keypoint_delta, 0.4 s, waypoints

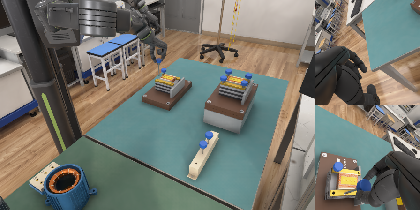R -8 422 930, 0 100 -1, 91 0 42, 11, tips 13 22 104, 13 53 105, 6 38 53, -9 36 47, -18 35 43. L -46 436 1366, 0 100 0, -96 0 28, 16, tips 14 -20 90, 14 -59 92, 5 -36 62, -8 -34 55, -18 -33 50. Base. Camera 617, -2 58 81, 100 3 0

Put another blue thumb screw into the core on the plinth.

R495506507511499506490499498t501517495i503483494m500500500r500500500l500500500 L500500500504500498496500501t500500500i500501500m500500500r500500500l500500499 B500500500
